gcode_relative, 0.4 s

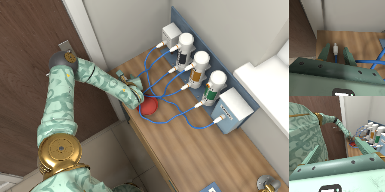R 310 -88 366, -21 98 -7, 98 21 3, 110. L 350 570 38, 11 75 -65, 99 -14 0, 44. Base. Camera 248 21 1103, 12 37 -92, 90 -43 -6

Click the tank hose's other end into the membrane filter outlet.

T2 G91 G1 X-1.0 Y1.7 Z-1.4 A0.0 B0.0 C0.0 S32.0
